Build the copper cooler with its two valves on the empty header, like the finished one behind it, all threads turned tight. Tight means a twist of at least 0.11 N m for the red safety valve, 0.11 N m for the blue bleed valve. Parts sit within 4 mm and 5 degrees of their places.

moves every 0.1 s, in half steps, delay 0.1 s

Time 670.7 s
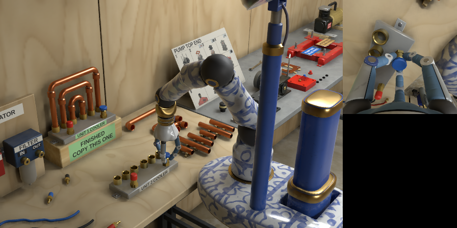C527 R494742638500600500572500431017t500483647i513508646m485508646e532632584

R502498499499504498500t500499500i501500500m499500500e490516480
R500500500499498498500t500499500i501501500m499501500e490512488
R500500500500458500500t500499499i501501499m498501499
R500500500500416500500t500498499i502502499
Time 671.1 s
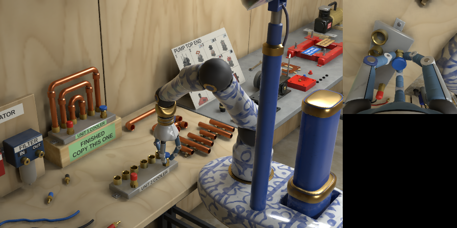C527 R494742638500600500571500430021t500481647i515508646m483509647e530634581

R500500500500400500500t500494499i506503500m496503500
R500500500500394500500t500494499e531462561
R500498500500396500500t500496500
R499498503500396500500t500499500
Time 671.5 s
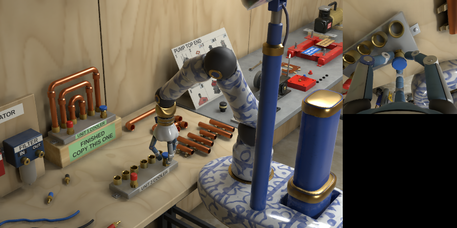C527 R494742638500600500600500494030t500476646i519511646m480511646e536627592

R498500501500396500500t500501500
R500500500500396500500t500501500
R500498500500398500500
R500498500500398500500
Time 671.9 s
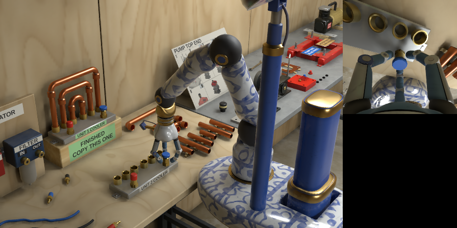C527 R494742638500600500573500568033t500475646i521512646m479512647e540623603

R500500500500396500500
R500500500500396500500
R500498500500396500500
R500498500500398500500
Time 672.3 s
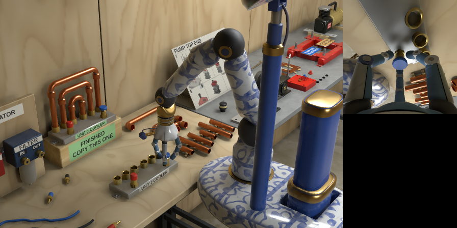C527 R494742638500600500501500600033t500475646i521512646m479512647e543621610

R500500500500396500500
R500500500499396498500
R500500500499396498500e500498507
R500500500500394500500
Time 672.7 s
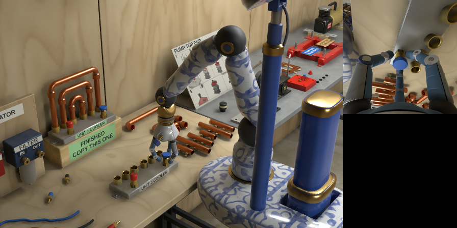C527 R494742638500600500429500571033t500475646i521512646m479512647e544620614

R500500500500396500500
R501500502502396499500
R500500500502396499500
R500498500500396500500
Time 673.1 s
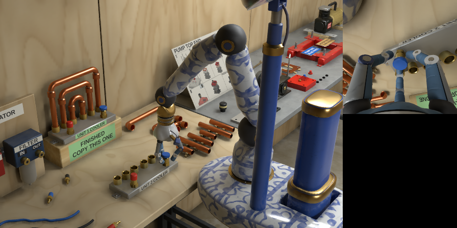C527 R494742638500600500400500497033t500475646i521512646m479512647e545620616

R500498500500394500500
R500500500500396500500
R500500500500396500500
R500500500502396499500
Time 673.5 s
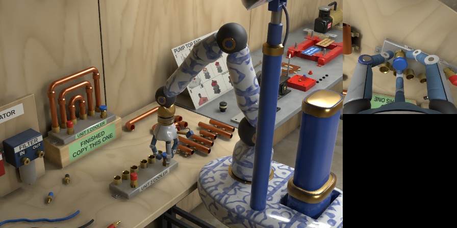C527 R494742638500600500433500426033t500475646i521512646m479512647e545619618

R500500500502396499500
R500500500500396500500
R500500500500396500500e500500500
R500500500500396500500
